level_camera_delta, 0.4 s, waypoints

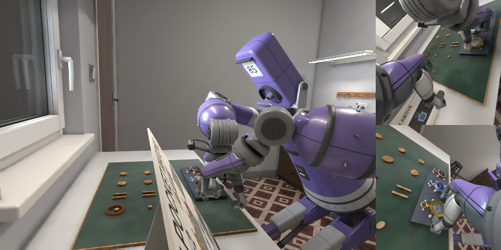R 76 298 663, 0 100 0, -1 0 100, 33, tips 15 14 109, 16 80 111, 7 43 73, -10 40 65. L 78 253 464, 0 100 -1, 89 0 -46, 34, tips 15 -13 110, 15 -80 111, 6 -43 74, -10 -41 66. Base. Camera 1114, 0 15 99, 100 -3 0

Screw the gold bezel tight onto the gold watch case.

R500500500500400500501t499500501i500500500m500500500r500500500 L500500500t500500500i500500500m500500500r500500500 B500500500
